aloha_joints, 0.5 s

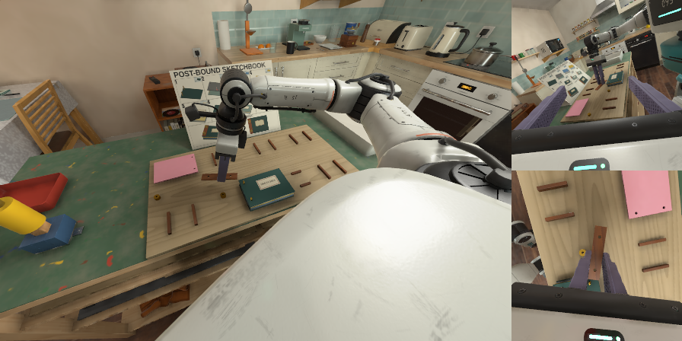R joints 81 61 -77 115 -93 82 5, 453 -232 81, 17 18 -97, 74 -67 0, 23. L joints 31 44 -4 91 132 -91 103, 439 195 252, -4 -100 -7, -96 6 -27, 128. Torso joints 356. Base. Head -45 46. Camera 127 -57 466, 49 -49 -72, -70 -71 0
[0.534, 0.776, -0.067, 1.590, 2.308, -1.580, 1.794, 1.00, 1.413, 1.072, -1.342, 2.007, -1.628, 1.440, 0.093, 0.18, 0.356, 0.000, 0.000, 0.000, -0.779, 0.804]

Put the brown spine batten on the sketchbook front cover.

[0.544, 0.778, -0.068, 1.593, 2.310, -1.579, 1.805, 1.00, 1.439, 1.147, -1.371, 2.270, -1.762, 1.531, 0.967, 0.00, 0.350, 0.000, 0.000, 0.000, -0.776, 0.804]
